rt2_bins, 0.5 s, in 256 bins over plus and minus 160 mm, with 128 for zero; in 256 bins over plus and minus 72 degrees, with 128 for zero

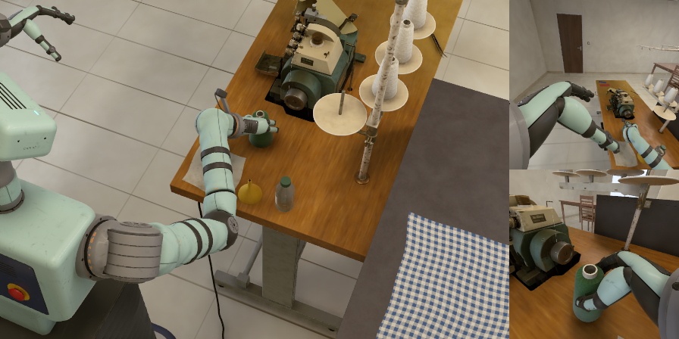R 668 -244 80, 64 12 -76, 18 -98 0, 46, tips 13 8 104, 18 65 105, 3 68 105. L 374 56 558, 25 -70 -67, -96 -29 -5, 81, tips 13 10 103, 18 -89 104, 3 -89 105. Camera -363 -681 1530, 51 23 -83, 39 -92 -1

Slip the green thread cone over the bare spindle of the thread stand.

0 128 125 148 128 128 128 166 129 141 125 127 118 126 128 122 127 128 128 128 128 128 128 0 128 128 128 128 128 128 128 128 128
